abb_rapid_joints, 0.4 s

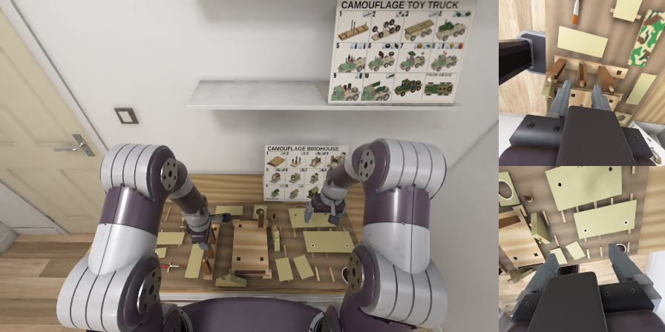R joints 11 21 19 106 0 34 -11, 421 -258 221, 0 0 -100, 0 -100 0, 94. L joints -4 15 32 116 0 17 95, 353 168 168, 0 0 -100, 100 1 0, 40. Torso joints 780. Base. Camera 25 1 861, 73 1 -69, 2 -100 0
T_ROB_R: MoveAbsJ [10.9,21.0,19.2,106.1,0.0,33.6,-10.9], vmax, fine, tool0;
T_ROB_R: g_MoveTo 94.0;
T_ROB_L: MoveAbsJ [-4.2,14.7,32.0,116.3,-0.3,16.7,95.1], vmax, fine, tool0;
T_ROB_L: g_MoveTo 40.3;
Set_torso [780.0];
Set_base [0.0,0.0,0.0];

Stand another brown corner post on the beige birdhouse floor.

T_ROB_L: MoveAbsJ [-3.9,19.2,34.7,114.0,-0.6,11.9,95.1], vmax, fine, tool0;
Set_base [-0.1,0.0,0.0];
